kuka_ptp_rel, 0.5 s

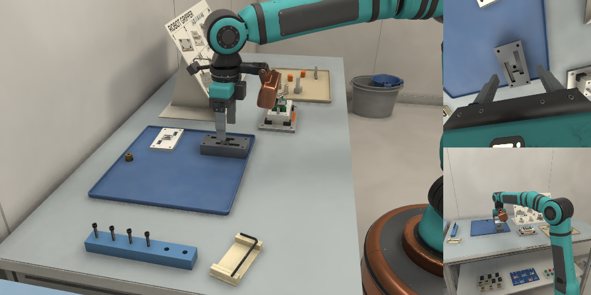R joints -35 10 88 0 81 -155, 636 406 69, 0 0 -100, 18 -98 0, 80. Camera 254 1189 495, 39 -78 -48, -90 -44 -2

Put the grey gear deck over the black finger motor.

PTP_REL {A1 -0.10, A2 0.24, A3 0.38, A4 0.20, A5 -0.75, A6 -0.66}
